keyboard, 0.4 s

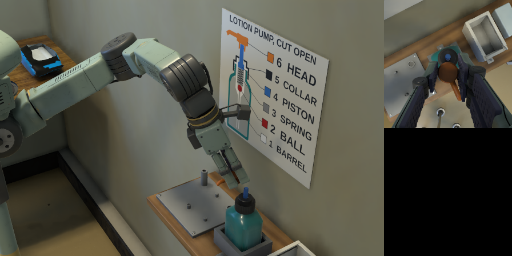R 90 652 875, 43 90 3, 8 0 -100, 28. Camera 871, 0 53 85, 100 0 0

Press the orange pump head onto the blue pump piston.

> d20 f3 w2 x9
